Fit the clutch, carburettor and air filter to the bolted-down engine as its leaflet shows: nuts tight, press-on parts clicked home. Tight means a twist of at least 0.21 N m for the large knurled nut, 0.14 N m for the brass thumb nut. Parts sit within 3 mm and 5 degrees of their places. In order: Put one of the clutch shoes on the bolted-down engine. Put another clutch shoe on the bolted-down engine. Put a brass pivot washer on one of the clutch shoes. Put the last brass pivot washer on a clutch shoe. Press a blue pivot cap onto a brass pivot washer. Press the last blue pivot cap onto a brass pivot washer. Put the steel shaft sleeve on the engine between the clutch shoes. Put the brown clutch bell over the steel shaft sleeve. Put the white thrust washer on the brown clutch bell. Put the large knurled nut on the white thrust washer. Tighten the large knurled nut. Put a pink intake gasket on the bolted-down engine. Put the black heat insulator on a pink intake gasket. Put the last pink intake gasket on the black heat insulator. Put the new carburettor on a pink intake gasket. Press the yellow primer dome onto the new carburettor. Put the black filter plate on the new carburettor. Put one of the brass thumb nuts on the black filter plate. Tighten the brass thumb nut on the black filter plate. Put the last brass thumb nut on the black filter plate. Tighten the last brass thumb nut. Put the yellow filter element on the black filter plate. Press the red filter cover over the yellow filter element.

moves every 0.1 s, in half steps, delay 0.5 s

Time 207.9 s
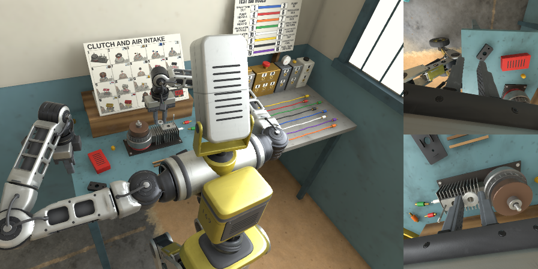C544 R474701471501600499409500458025e545655480 L415687393500600499476500597023e409662327

hold
hold
hold
hold
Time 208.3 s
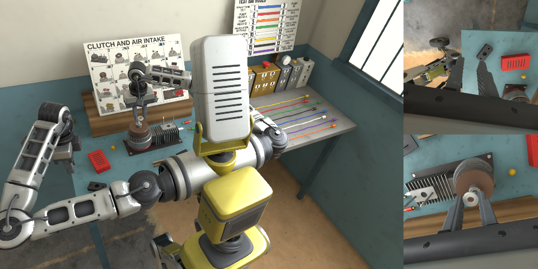C544 R456699471500600500409500458025e527654469 L415687393500600499476501597023e409662327

R498504501
R498506501
R498508501
R500510500
R500510500
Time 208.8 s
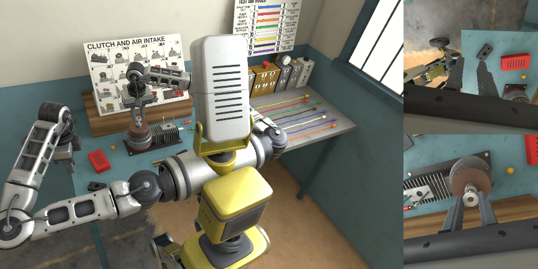C544 R455700472500600500409500458025e527654469 L415687393500600499476500597023e409662327

R500510500
R500510500
R500510500
R500508500
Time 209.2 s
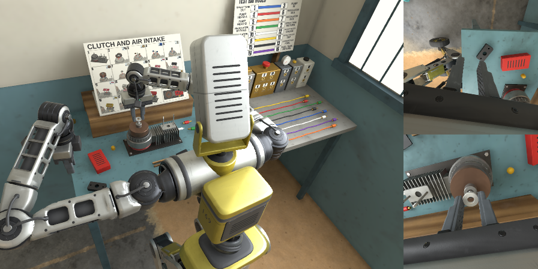C544 R455701472500600500409500458025e526655468 L415687393500600499476500597023e409662327

R500508500
R500510500
R500510500
R500508500
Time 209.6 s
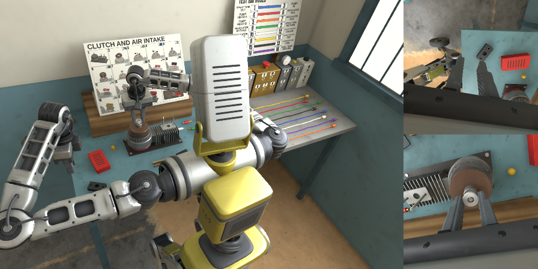C544 R455703472500600500409500458025e526656469 L415687393500600499476500597023e409662327

hold
hold
R500500500500500500514
R500500500500500500509
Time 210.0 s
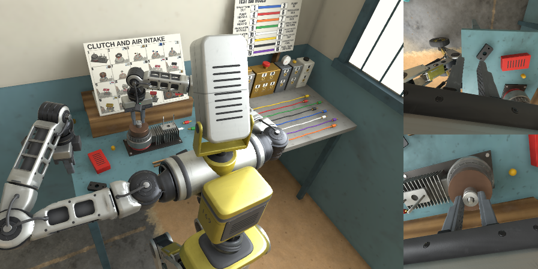C544 R455705472500600500409500458025e527657469 L415687393500600499476500597023e409662327

R500496500
R500474500
R503448501
R522428505500492500500
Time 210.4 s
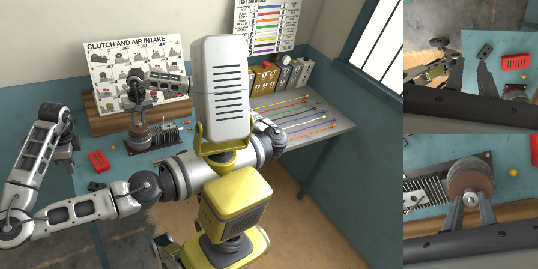C544 R455706472500600500409500458025e527657469 L415687393500600500476500597023e409662327

R548426513500480500500
R579462522500468500505
R602506529500458500500
R615528532499454498500
